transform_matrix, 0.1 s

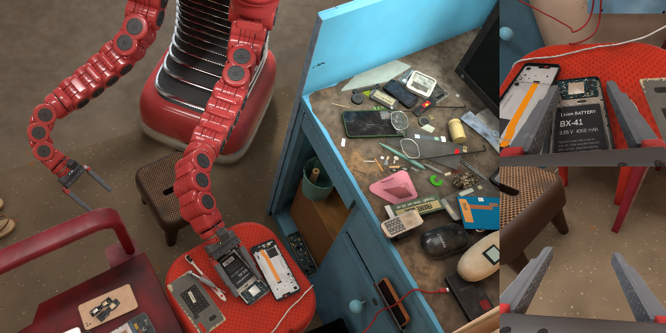R 656 -125 4, 12 79 -60, 98 -20 -6, 80. L 830 435 259, 45 77 -45, 86 -50 0, 64. Camera 1273 485 1534, -52 -11 -85, -35 93 9
right matrix: 0.173 0.977 0.123 0.656 0.581 -0.202 0.788 -0.125 0.795 -0.065 -0.603 0.004; gripper: 0.080
left matrix: 0.225 0.864 0.450 0.830 0.391 -0.503 0.771 0.435 0.892 0.003 -0.451 0.259; gripper: 0.064

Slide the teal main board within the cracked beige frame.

right matrix: 0.172 0.977 0.124 0.656 0.581 -0.202 0.788 -0.125 0.796 -0.064 -0.602 0.004
left matrix: 0.226 0.864 0.451 0.830 0.392 -0.504 0.770 0.435 0.892 0.002 -0.452 0.258
